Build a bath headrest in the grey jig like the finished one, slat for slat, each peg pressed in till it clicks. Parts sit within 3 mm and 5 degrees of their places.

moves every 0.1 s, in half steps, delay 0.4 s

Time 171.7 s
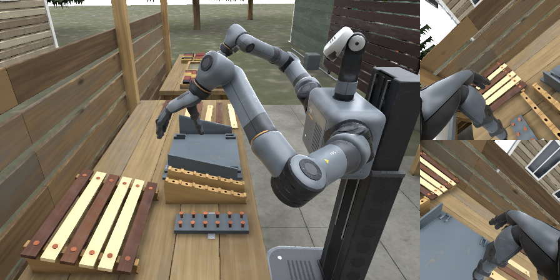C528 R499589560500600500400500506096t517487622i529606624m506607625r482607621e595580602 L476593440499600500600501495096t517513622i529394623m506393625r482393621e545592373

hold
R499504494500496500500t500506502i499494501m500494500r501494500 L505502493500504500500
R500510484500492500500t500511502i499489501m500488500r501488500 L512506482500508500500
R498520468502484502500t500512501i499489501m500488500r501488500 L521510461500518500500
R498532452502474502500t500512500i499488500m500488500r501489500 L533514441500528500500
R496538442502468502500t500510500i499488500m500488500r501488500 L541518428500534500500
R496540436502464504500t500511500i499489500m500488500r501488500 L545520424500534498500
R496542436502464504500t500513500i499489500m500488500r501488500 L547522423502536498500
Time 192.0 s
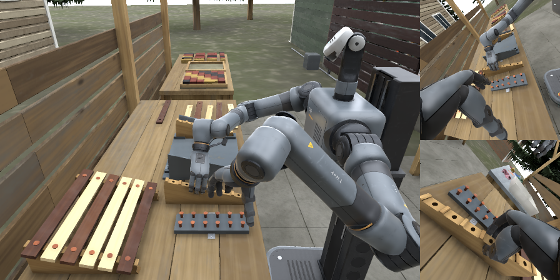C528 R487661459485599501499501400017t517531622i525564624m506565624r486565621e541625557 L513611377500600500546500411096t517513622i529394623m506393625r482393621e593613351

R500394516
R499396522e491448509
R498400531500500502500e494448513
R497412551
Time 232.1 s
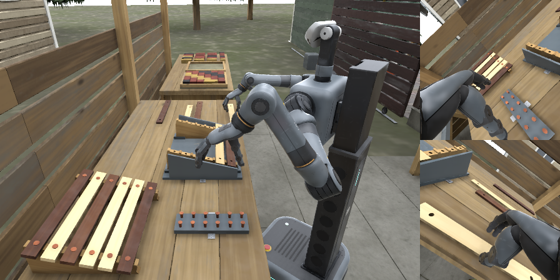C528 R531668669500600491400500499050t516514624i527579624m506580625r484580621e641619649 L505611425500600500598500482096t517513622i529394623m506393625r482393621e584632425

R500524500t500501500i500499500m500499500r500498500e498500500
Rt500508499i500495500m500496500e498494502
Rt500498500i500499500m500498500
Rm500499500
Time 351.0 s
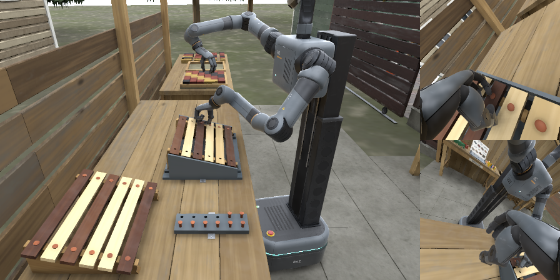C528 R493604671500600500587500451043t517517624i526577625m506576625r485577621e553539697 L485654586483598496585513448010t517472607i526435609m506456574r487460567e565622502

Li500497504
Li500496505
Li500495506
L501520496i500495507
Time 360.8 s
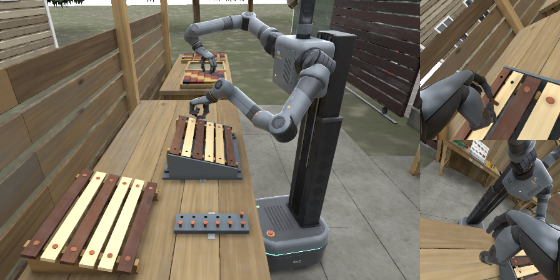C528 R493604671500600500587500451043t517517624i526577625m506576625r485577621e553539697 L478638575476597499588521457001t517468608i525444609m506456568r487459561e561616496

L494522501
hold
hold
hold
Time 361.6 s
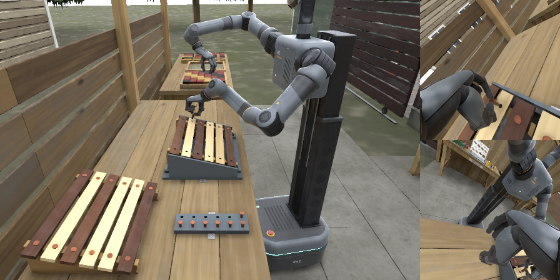C528 R493604671500600500587500451043t517517624i526577625m506576625r485577621e553539697 L473642589475597500585522452001t517468608i525444609m506456568r487459561e557616504

L498516500
L492514499
L492516499
L494518501
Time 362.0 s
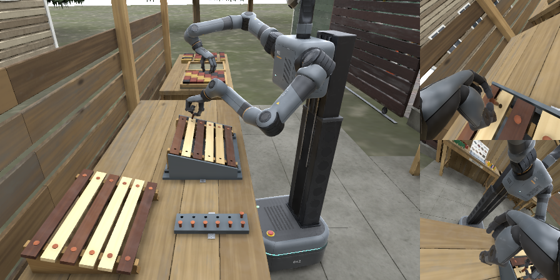C528 R493604671500600500587500451043t517517624i526577625m506576625r485577621e553539697 L473644589475597500585522452001t517468608i525444609m506456568r487459561e558617504

L494520501
L494524501
L494528499
L494528499
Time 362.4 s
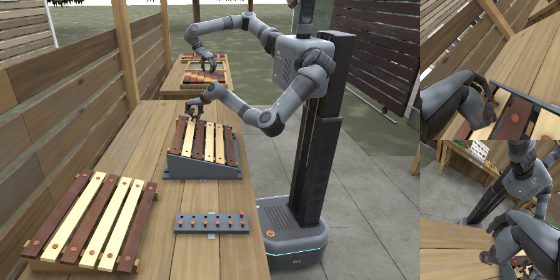C528 R493604671500600500587500451043t517517624i526577625m506576625r485577621e553539697 L471647589475597500585522452001t517468608i525444609m506456568r487459561e558618505

L494526499
hold
hold
hold
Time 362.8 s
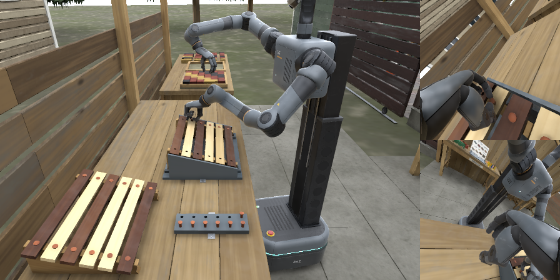C528 R493604671500600500587500451043t517517624i526577625m506576625r485577621e553539697 L470650589474597500584523451001t516468607i525444609m506456568r487459561e558618506

L500506500t501498500
L502500500t500499500i500501500
Lt500501500i500499500
Lt500502500
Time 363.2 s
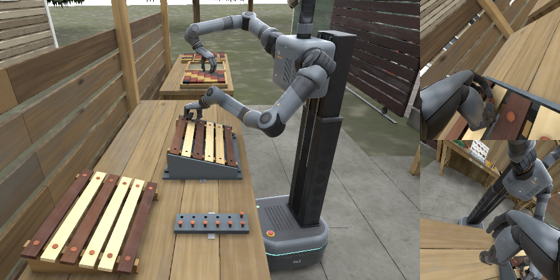C528 R493604671500600500587500451043t517517624i526577625m506576625r485577621e553539697 L470652589475597500585522452001t516468607i525444608m506456568r487459561e558619506

Lt500503500i500497500
L502498500t500503500i500497500
L506490497t500504500i500493500m500500501r500500501
L509484493500500498500t501502500m500500504r500501503
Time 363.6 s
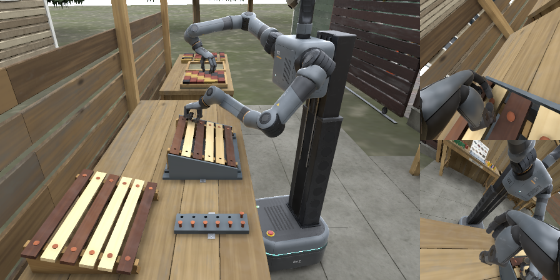C528 R493604671500600500587500451043t517517624i526577625m506576625r485577621e553539697 L470652589475597500585522452002t516468607i525444608m506456568r487459561e558619506

L513490488495500491500t501501501m500500505r500501504e491486489
L515498488492498485500m500500505r500501504e485482492
L509504493494498489500i500499500r500500503
L502506498m500500502
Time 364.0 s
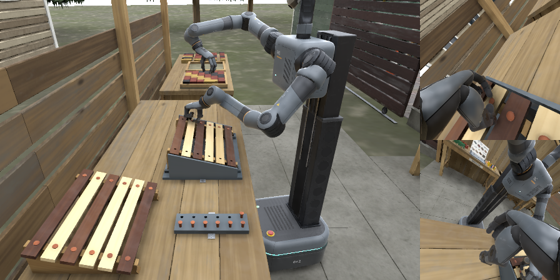C528 R493604671500600500587500451043t517517624i526577625m506576625r485577621e553539697 L471651589475597500585522452008t516472607i525438608m506456568r487459561e559618505

L498510498r500500501
L498514500
L496520499
L496528499i500499502
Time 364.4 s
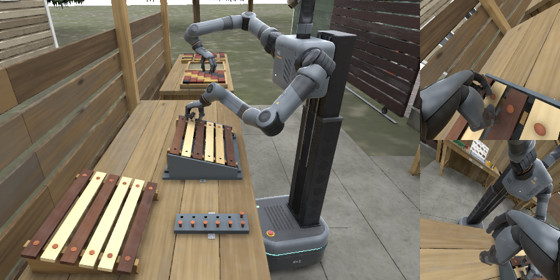C528 R493604671500600500587500451043t517517624i526577625m506576625r485577621e553539697 L473651586483598496587513452010t517472608i526435609m506457574r487460566e557616504

L498528498498500498500
L499524496i500497504
L499524496i500496505
Li500496506
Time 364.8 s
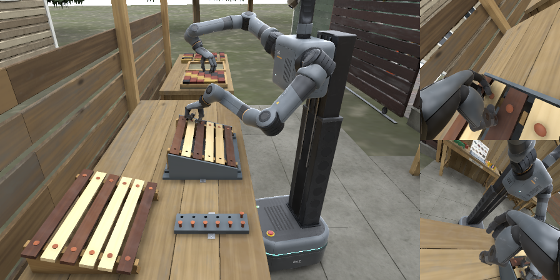C528 R493604671500600500587500451043t517517624i526577625m506576625r485577621e553539697 L472652587482598497586514452009t517472608i526437606m506457574r487460566e557617505

L501522496i500495506
L503508494i500494507
L509494489
L516474466498498496500i500495505
L524458438500494498500
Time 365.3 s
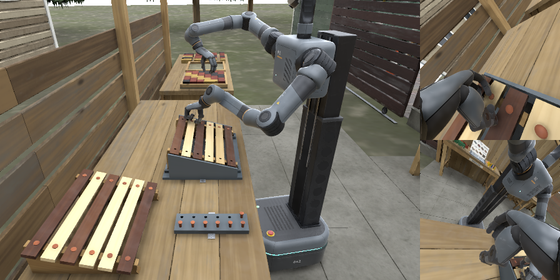C528 R493604671500600500587500451043t517517624i526577625m506576625r485577621e553539697 L472652587481598497586515451009t517472608i525437606m506457574r487460566e557617505

L532454419500492500500i500502498
L534466407500490498500i500503497
L534478401502484498500i500503497e552490433
L534486401502480498500e558490436
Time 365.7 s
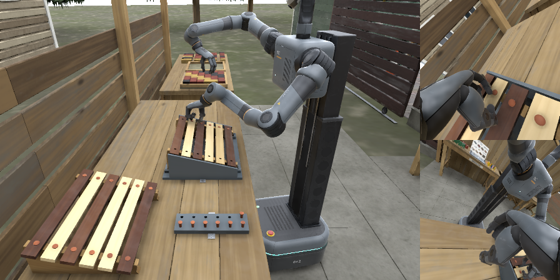C528 R493604671500600500587500451043t517517624i526577625m506576625r485577621e553540697 L476647580483598496587513453012t517472608i526432613m506457574r487460566e560616499

L533494399502478498500i500501499e563492443
L533498399501476496500e566490449
L533500397503474496500e568486453
L533500399504474498500e571482456
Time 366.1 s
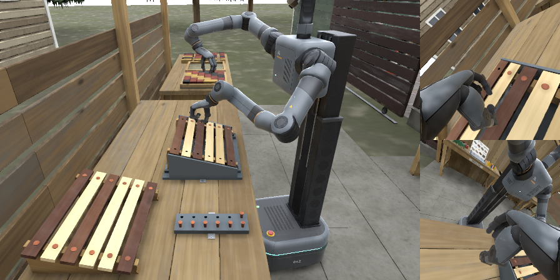C528 R493604671500600500587500451043t517517624i526577625m506576625r485577621e553540697 L483641559484599496592513463010t517472608i526435610m506457574r487460566e571614484

L534502401502474498500
L534500401501474496500
L533500399501474496500
L533500399502476498500
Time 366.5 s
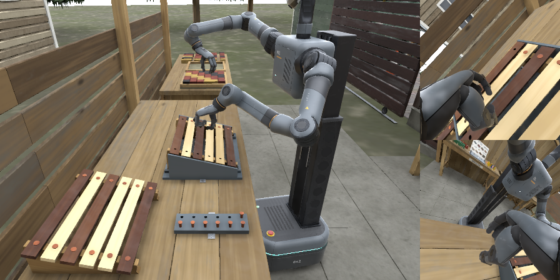C528 R493604671500600500587500451043t517517624i526577625m506576625r485577621e553539697 L490641536487599496598512481010t517472608i526435609m506457575r487460566e586611473

L533500397502476498500
L535500399503474496500
L535500399501474496500e560456480
L533500399501474496500e556454483
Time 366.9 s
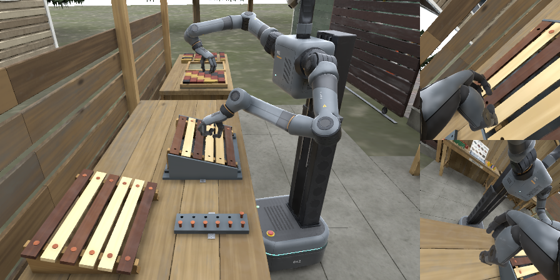C528 R493604671500600500587500451043t517517624i526577625m506576625r485577621e553539697 L498641514490599495600510500010t517472608i526435609m506457575r487460566e602606466

L533500399501474496500
L533500399502476498500
L533500399502476498500
L534502401501474496500
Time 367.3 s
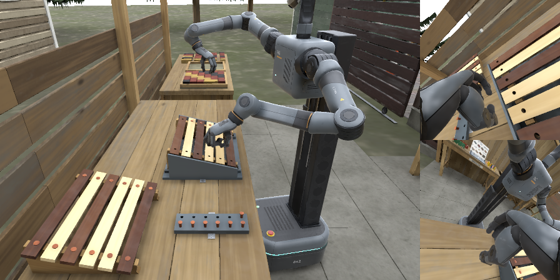C528 R493604671500600500587500451043t517517624i526577625m506576625r485577621e553539697 L505641492494600496598507520010t517472608i526435609m506457575r487460566e616596462

L534502401503474496500
L534506401502476498500
L532518403502480498500
L530534407502484498500e519496506
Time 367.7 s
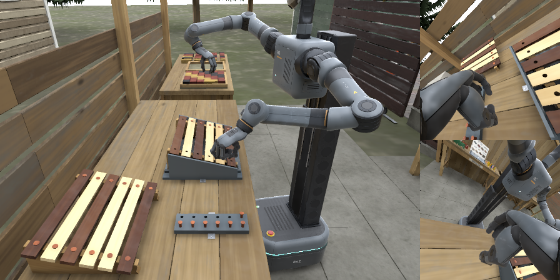C528 R493604671500600500587500451043t517517624i526577625m506576625r485577621e553539697 L513641470496600498592504538010t517472608i526435609m506457575r487460566e626590462

L529548414500488498500
L528562420500490498500
L523574432
L517576447500496500500
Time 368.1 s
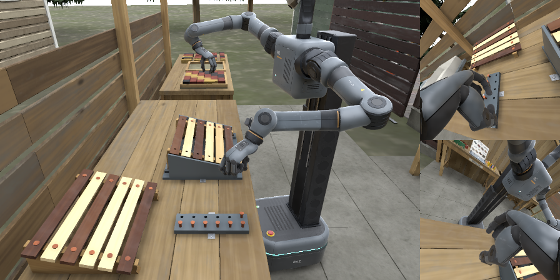C528 R493604671500600500587500451043t517517624i526577625m506576625r485577621e553539697 L520645449498600500586501552010t517472608i526435609m506457575r487460566e632589463

L510560470
L505542489498498500500
L500522500
hold
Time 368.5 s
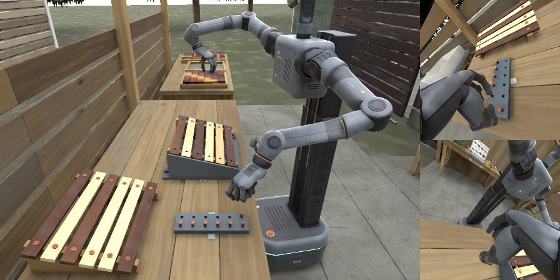C528 R493604671500600500587500451043t517517624i526577625m506576625r485577621e553539697 L525660433500600501583500556010t517472608i526435609m506457575r487460566e632593465

hold
hold
hold
L498512502
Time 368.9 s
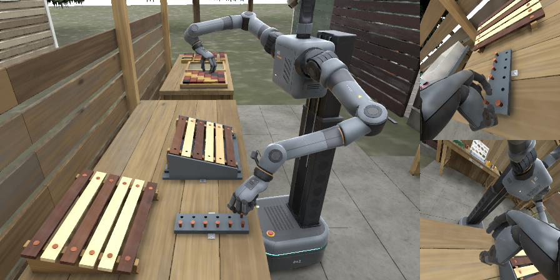C528 R493604671500600500587500451043t517517624i526577625m506576625r485577621e553539697 L525666432499600500582501557010t517472608i526435609m506457575r487460566e631597466

L497522504
L497528504
L498524502
L500514502
hold
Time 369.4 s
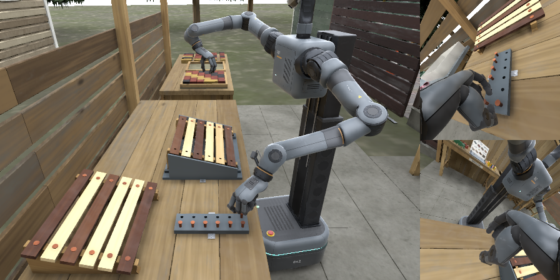C528 R493604671500600500587500451043t517517624i526577625m506576625r485577621e553539697 L525668433500600500582501557010t517472608i526435609m506457575r487460566e631598466

L500500500
Lt500498500i500503500
Lt500496500i499505500
Lt500496500i499505500
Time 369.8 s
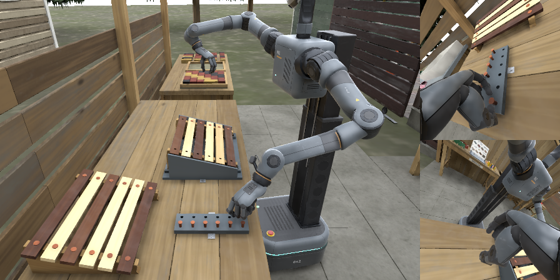C528 R493604671500600500587500451043t517517624i526577625m506576625r485577621e553539697 L525672433500600500582501557010t517472608i526435609m506457575r487460566e630601467

Lt500497500i499505500
Lt500498500i499505500
Li499505500
Lt500501499i500501499
Lt501498498i500502498m500500499r500500499
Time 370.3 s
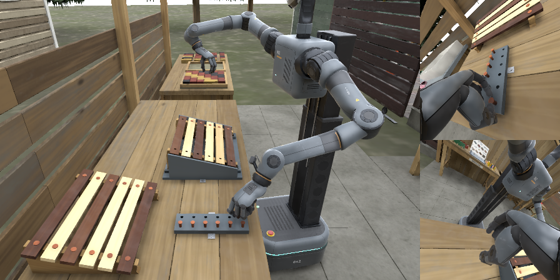C528 R493604671500600500587500451043t517517624i526577625m506576625r485577621e553539697 L524672433499600500582501557004t517469608i525440609m506457575r487460566e630601467

Lt501497498i500502498m500500497r500500497
Lt501495499i500504499
Li500505498m500500497r500500497
Lt501494498m500500497r500500497
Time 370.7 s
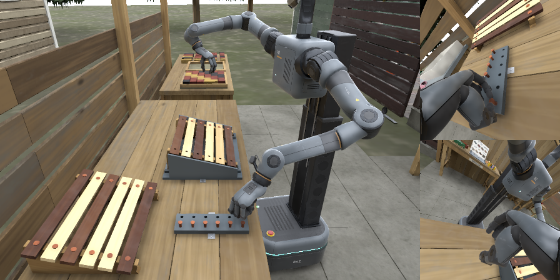C528 R493604671500600500587500451043t517517624i526577625m506576625r485577621e553539697 L524672433499600500582501557002t517469608i525444609m506457574r487460566e630601467

Lt501493497i500506497m500500497r500500497
Lm500500497r500500497
hold
L500492500m500500497r500499497
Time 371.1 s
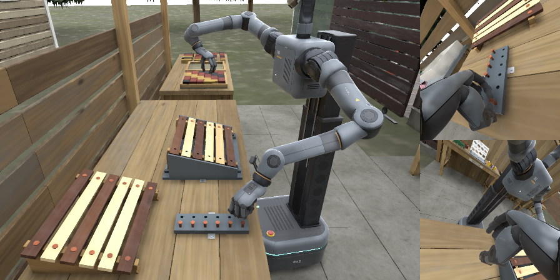C528 R493604671500600500587500451043t517517624i526577625m506576625r485577621e553539697 L525672433499600500582501557002t517468608i525444609m506456571r487460563e630601467

L500476500
L494456517500502500500m500500497
L483440543500506500500m500499498r500499499e504472487
L472434564498508502500t502496499i500503499m500499499r500499500e500476488
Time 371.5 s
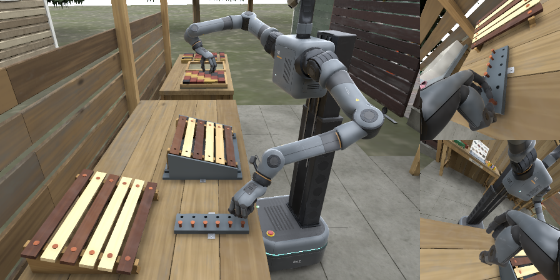C528 R493604671500600500587500451043t517517624i526577625m506576625r485577621e553539697 L525672433500600500582501557001t517468608i525444609m506456568r487460559e630600467

L468440581498508502500m500500501r500499501
L465444587500508502500
L463446587500508500500i500504498m500500503r500500502
L463446587500510500500
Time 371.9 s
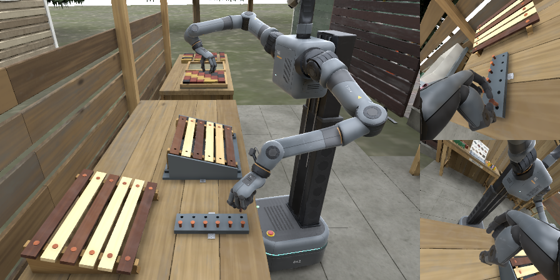C528 R493604671500600500587500451043t517517624i526577625m506576625r485577621e553540697 L522661439499600499584501555001t516468608i525445609m506456564r487458557e631595465

L465448589500510502500
L463452591499512504500
L462458594499516504500e455504492
L462466594499520504500
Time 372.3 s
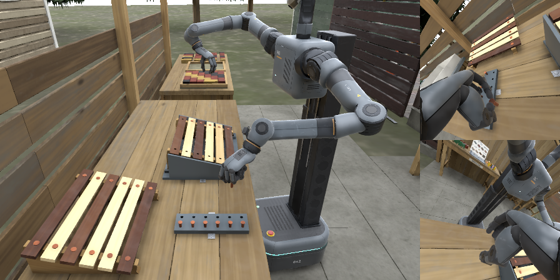C528 R493604671500600500587500451043t517517624i526577625m506576625r485577621e553540697 L514649458498600498587503549001t517468608i525444609m506456566r487458559e627596464

L460474598499524504500
L461484602499528504500
L461492600497532506500
L461496600497534506500
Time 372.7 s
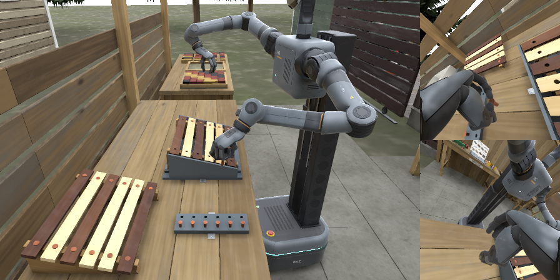C528 R493604671500600500587500451043t517517624i526577625m506576625r485577621e553539697 L506639478495600497592506540001t517468608i525444609m506456567r487458559e617597462

L459498602497534508500
L459500602497536508500
L461500600497536508500
L461500600497534506500e435516525
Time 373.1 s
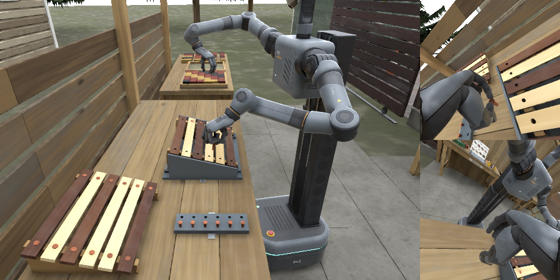C528 R493604671500600500587500451043t517517624i526577625m506576625r485577621e553539697 L498636500491599496598510519001t517468608i525444609m506456567r487458559e604603464

L461500600497532506500e433514529
L461498600499530506500e432516535
L461498600499526506500e431518541
L459498600499522506500e430514547
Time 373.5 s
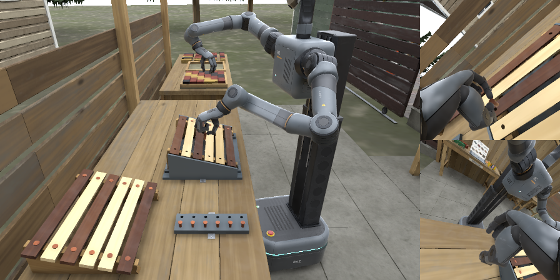C528 R493604671500600500587500451043t517517624i526577625m506576625r485577621e553539697 L489636523484599496598516492001t517468608i525444609m506456567r487458559e590608470

L459496600499518504500
L461494600499514504500
L461494600501512504500
L461494600500512502500
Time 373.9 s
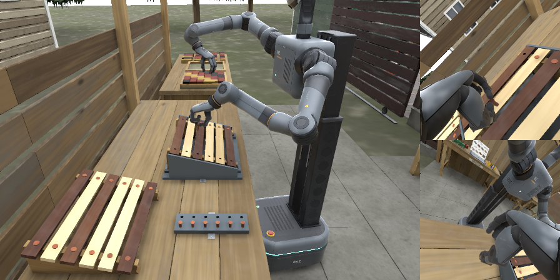C528 R493604671500600500587500451043t517517624i526577625m506576625r485577621e553540697 L480635545479598498594519471001t517468608i525444609m506456567r487458559e574611479

L459494600498510502500
L462498594498510502500
L464506581500508502500
L471518558502506502500
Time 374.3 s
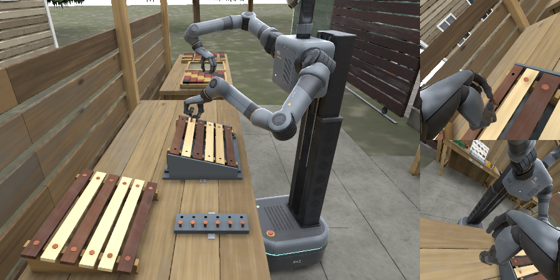C528 R493604671500600500587500451043t517517624i526577625m506576625r485577621e553539697 L471634567477597499590521461001t517468608i525444609m506456567r487458559e559612493

L481530527e491500521
L491526505500500502500
L496512497
hold
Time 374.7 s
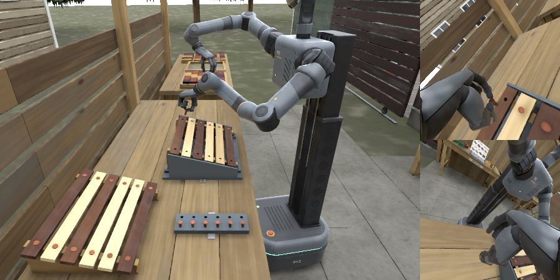C528 R493604671500600500587500451043t517517624i526577625m506576625r485577621e553539697 L462635587476597499586521454001t517468608i525444609m506456567r487458559e550610507

hold
L502500500
hold
hold
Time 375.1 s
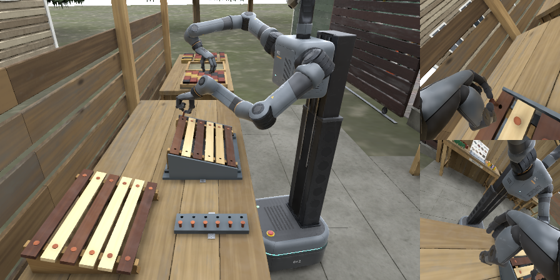C528 R493604671500600500587500451043t517517624i526577625m506576625r485577621e553539697 L460639589475597500586522454001t517468608i525444609m506456567r487458559e550611508

hold
L500508500
L500518502500500498500
L498518500
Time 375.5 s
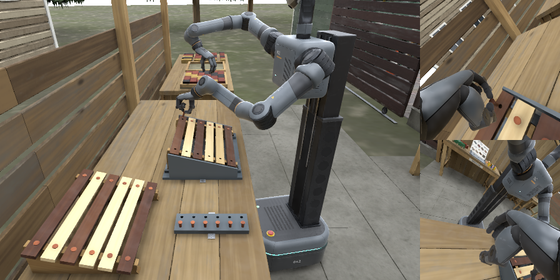C528 R493604671500600500587500451043t517517624i526577625m506576625r485577621e553539697 L461639589475597500586522454001t517468608i525444609m506456567r487458559e550611508

L492516499
L492516499
L496518501500500502500
L496522501
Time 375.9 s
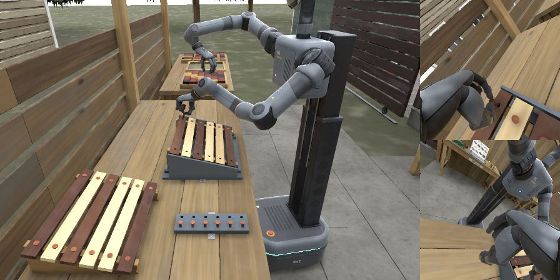C528 R493604671500600500587500451043t517517624i526577625m506576625r485577621e553539697 L460642589476597500586521454001t517468608i525444609m506456567r487458559e550611509

L494524501
L492528501
L492530499
L494526499
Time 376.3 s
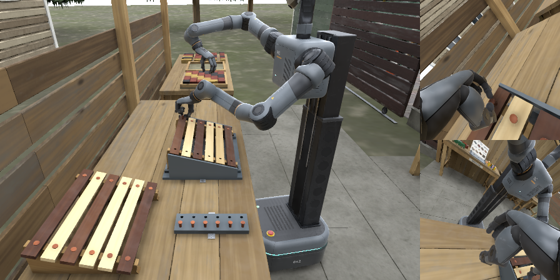C528 R493604671500600500587500451043t517517624i526577625m506576625r485577621e553539697 L459646589475597500586522454002t517468608i525444609m506456567r487458559e551612510

hold
L498512500500500500500
hold
Lt502496499i500503499
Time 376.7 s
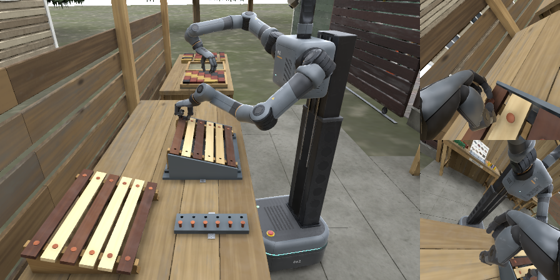C528 R493604671500600500587500451043t517517624i526577625m506576625r485577621e553539697 L458649589475597500586522454002t516468607i525445609m506456567r487458559e551613511

L500506500t501499500i500501500
L500502500t500501500i500499500
L500500500t500502500
Lt500503500i500497500
Lt500504500i500496500
L502498500t500507502i501491501m500500501r500500501
L506490497t501506501i501489501m500501504r500501504
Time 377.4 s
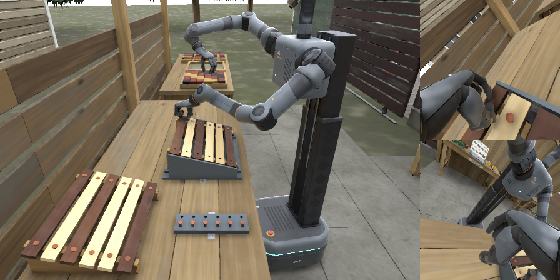C528 R493604671500600500587500451043t517517624i526577625m506576625r485577621e553540697 L458649589475597500586522454002t516469607i525444609m506456567r487458559e551613511

L509484493500500498500t501503501i501493501m500500505r500501505
L515488488497498490500t500498500i500498500m500500505r500501505
L516498486492498485500t500497500i500501500
L509504493m500500502r500501502
